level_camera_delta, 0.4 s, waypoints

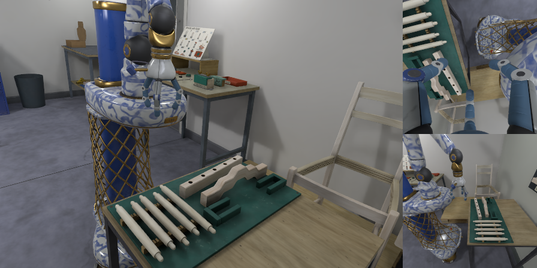R -113 249 791, -2 100 1, 2 -1 100, 85, tips 0 -54 147, 42 24 147, -42 24 147. Base. Camera 493, 3 39 92, 100 -7 0

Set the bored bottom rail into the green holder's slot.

R629573521499450497509t500500499i506503499m494503499 B500500500
